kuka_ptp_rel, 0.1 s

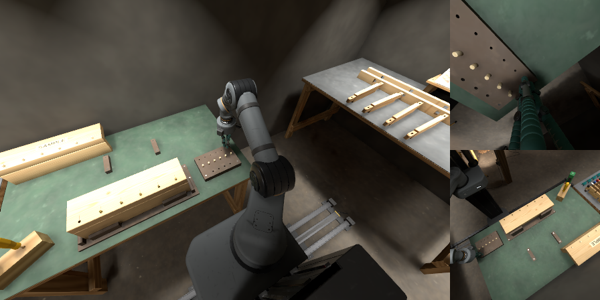R joints 46 -34 63 80 -12 44 -113, 600 -202 58, 0 0 -100, 100 0 0, 8. Torso joints 858. Base. Camera 6 132 866, 55 -30 -78, -48 -88 0

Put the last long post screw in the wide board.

PTP_REL {A1 -0.04, A2 0.05, A3 -1.61, A4 0.45, A5 -0.38, A6 1.37, A7 -0.40}
GRIP(0.0)
